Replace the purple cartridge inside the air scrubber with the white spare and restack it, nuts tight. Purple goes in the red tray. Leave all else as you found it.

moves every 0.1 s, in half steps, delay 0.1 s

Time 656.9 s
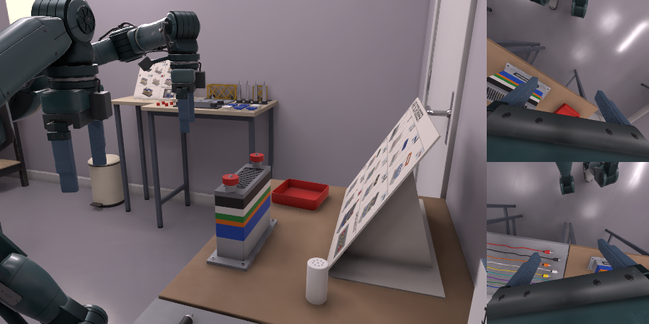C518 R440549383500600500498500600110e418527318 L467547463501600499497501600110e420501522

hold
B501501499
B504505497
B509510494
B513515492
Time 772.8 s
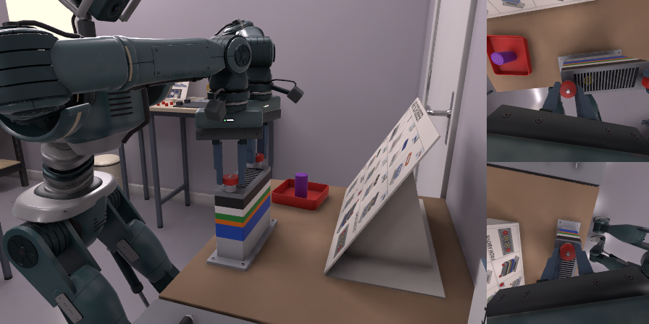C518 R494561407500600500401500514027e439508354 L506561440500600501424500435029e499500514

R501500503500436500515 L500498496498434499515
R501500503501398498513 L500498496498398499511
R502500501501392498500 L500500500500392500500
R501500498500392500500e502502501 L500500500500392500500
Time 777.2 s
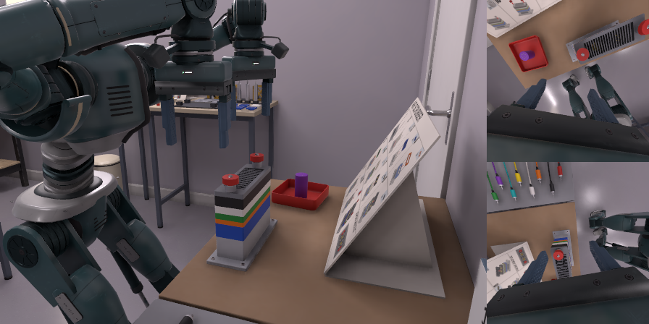C518 R481541397500600500403500526080e425504349 L503541456500600500416500445080e498490531

hold
hold
hold
hold
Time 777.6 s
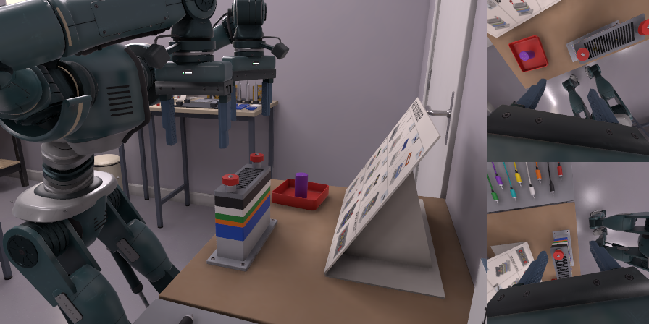C518 R481541397500600500403500526080e425504349 L503541456500600500416500445080e498490531

done
